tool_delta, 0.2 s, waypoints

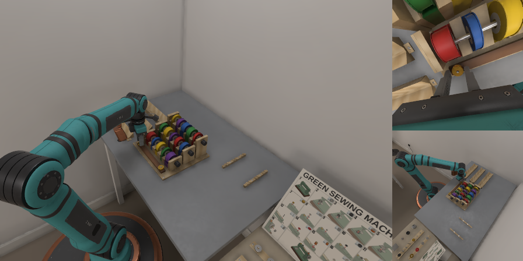R -234 763 891, 0 100 1, 47 1 -89, 31. Camera 811, 4 61 79, 100 -6 0

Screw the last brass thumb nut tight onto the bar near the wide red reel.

R500500508500500467500
